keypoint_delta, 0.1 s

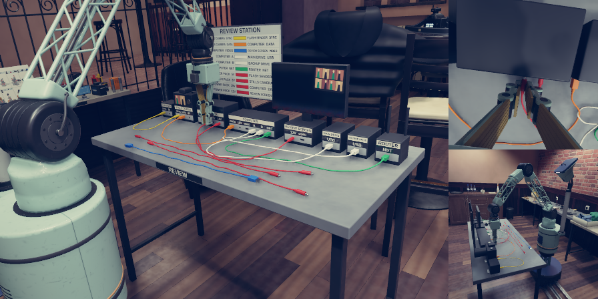R -107 417 1477, -2 100 0, 73 1 -69, 10. Base. Camera 466, -3 36 93, 100 8 0

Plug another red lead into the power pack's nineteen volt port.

R500504501512500496496500510 B500500500
